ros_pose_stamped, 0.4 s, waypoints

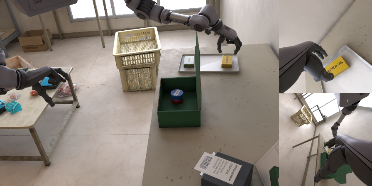R 399 -183 1014, 24 50 -83, -55 78 31, 96, tips 15 -13 123, 26 104 125, 5 106 125, -11 40 66, -27 37 60. L 497 669 878, -8 12 -99, -82 -58 0, 60, tips 15 -9 125, 24 -84 125, 5 -84 126, -11 -40 67, -27 -38 59. Base. Camera 1285 -403 1512, -71 45 -54, 60 79 -13
right_pose: {position: {x: 0.3994, y: -0.1832, z: 1.0144}, orientation: {x: -0.254, y: 0.923, z: 0.219, w: 0.191}}
right_gripper: {position: 0.0960}
right_thumb: {thumb_x: 0.0147, thumb_y: -0.0125, thumb_z: 0.1229}
right_index: {index_x: 0.0258, index_y: 0.1041, index_z: 0.1249}
right_middle: {middle_x: 0.0050, middle_y: 0.1063, middle_z: 0.1253}
right_ring: {ring_x: -0.0113, ring_y: 0.0403, ring_z: 0.0663}
right_little: {little_x: -0.0270, little_y: 0.0374, little_z: 0.0595}
left_pose: {position: {x: 0.4968, y: 0.6695, z: 0.8779}, orientation: {x: -0.886, y: 0.459, z: 0.062, w: 0.033}}
left_gripper: {position: 0.0595}
left_thumb: {thumb_x: 0.0152, thumb_y: -0.0095, thumb_z: 0.1246}
left_index: {index_x: 0.0239, index_y: -0.0842, index_z: 0.1253}
left_middle: {middle_x: 0.0050, middle_y: -0.0838, middle_z: 0.1256}
left_ring: {ring_x: -0.0113, ring_y: -0.0401, ring_z: 0.0666}
left_little: {little_x: -0.0271, little_y: -0.0379, little_z: 0.0594}
base: {forward: 0.0000, left: 0.0000, turn_left: 0.000}

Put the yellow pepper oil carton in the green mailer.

right_pose: {position: {x: 0.3994, y: -0.1833, z: 1.0144}, orientation: {x: -0.254, y: 0.923, z: 0.219, w: 0.191}}
right_thumb: {thumb_x: 0.0148, thumb_y: -0.0119, thumb_z: 0.1235}
right_index: {index_x: 0.0262, index_y: 0.1050, index_z: 0.1246}
right_middle: {middle_x: 0.0050, middle_y: 0.1057, middle_z: 0.1253}
right_ring: {ring_x: -0.0112, ring_y: 0.0405, ring_z: 0.0663}
right_little: {little_x: -0.0269, little_y: 0.0375, little_z: 0.0594}
left_pose: {position: {x: 0.4933, y: 0.6674, z: 0.8260}, orientation: {x: -0.886, y: 0.459, z: 0.062, w: 0.033}}
left_gripper: {position: 0.0593}
left_thumb: {thumb_x: 0.0152, thumb_y: -0.0098, thumb_z: 0.1246}
left_index: {index_x: 0.0238, index_y: -0.0843, index_z: 0.1253}
left_middle: {middle_x: 0.0050, middle_y: -0.0834, middle_z: 0.1256}
left_ring: {ring_x: -0.0113, ring_y: -0.0402, ring_z: 0.0670}
left_little: {little_x: -0.0272, little_y: -0.0379, little_z: 0.0595}
